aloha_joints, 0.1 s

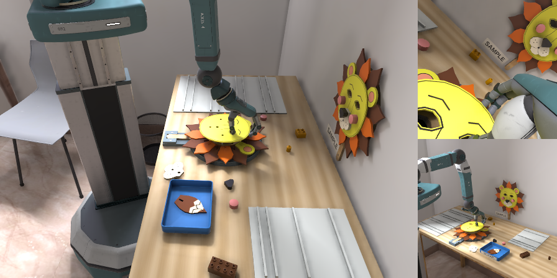R joints -61 74 102 -33 -5, 297 457 74, 5 -2 -100, 42 91 1, 44, tips 15 16 124, 24 77 125, 7 73 125. Torso joints 850. Base. Camera 1037 86 695, -74 25 -62, 32 95 0
[-1.069, 1.287, 1.780, -0.577, -0.082, 0.46, 0.015, 0.016, 0.124, 0.024, 0.077, 0.125, 0.007, 0.073, 0.125, 0.850, 0.000, 0.000, 0.000]

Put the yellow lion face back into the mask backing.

[-1.068, 1.301, 1.768, -0.580, -0.085, 0.31, 0.017, 0.033, 0.121, 0.023, 0.069, 0.124, 0.006, 0.066, 0.123, 0.850, 0.000, 0.000, 0.000]
